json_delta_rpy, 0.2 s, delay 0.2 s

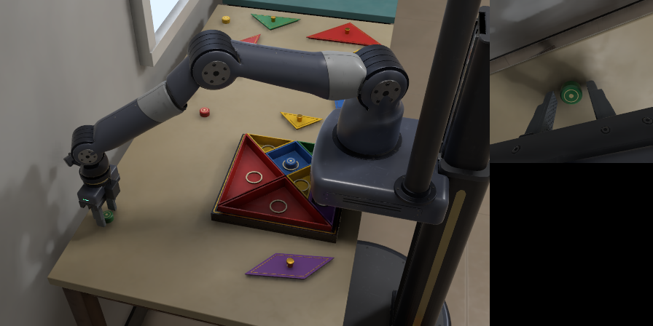R 642 266 21, 0 0 -100, -5 -100 0, 45. Base. Camera 50 1088 1075, 20 -70 -68, -97 -26 -2

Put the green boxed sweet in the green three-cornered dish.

{"arm": {"grip": 0.24}}
